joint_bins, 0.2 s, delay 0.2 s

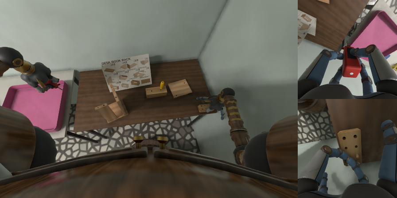R joints 95 28 -93 80 29 -80 39, 498 -522 47, 0 0 -100, 70 -72 0, 1, tips 0 -9 162, 129 0 170, -1 11 162, -129 0 170. L joints 98 84 -105 118 63 -73 21, 504 623 419, 19 17 -97, -98 8 -18, 31, tips 0 25 176, 15 -12 173, -21 -25 176, -34 13 179. Torso joints 616. Base. Camera 95 3 1078, 42 1 -91, 2 -100 0

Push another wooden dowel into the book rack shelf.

132 130 126 139 130 120 130 0 128 126 130 123 128 130 128 131 133 133 128 130 128 128 128 128 128 128 128 21 128 128 128 128 128 128 128 128 128 128 128 128 128 128 128 128
